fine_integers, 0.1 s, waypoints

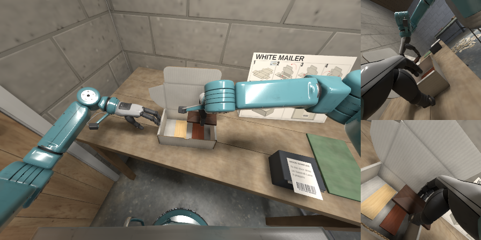R 491 -87 130, 3 0 -100, 99 -12 3, 51, tips 14 10 124, 22 76 126, 4 76 125. L 475 130 91, -1 -47 -88, 2 88 -47, 72, tips 15 -3 125, 21 -90 126, 4 -90 126. Base. Head 0 52. Camera 158 0 521, 62 0 -78, 0 -100 0
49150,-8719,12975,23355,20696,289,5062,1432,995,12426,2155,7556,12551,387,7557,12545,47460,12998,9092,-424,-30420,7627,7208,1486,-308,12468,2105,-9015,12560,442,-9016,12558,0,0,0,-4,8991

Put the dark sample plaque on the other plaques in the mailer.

49652,-4219,4475,23171,20833,371,3667,1590,3004,12219,2087,6423,12373,405,6934,12444,47422,13003,9002,-422,-30417,7635,7189,1493,-367,12470,2101,-8984,12557,446,-8987,12558,5,-23,6,15,8985
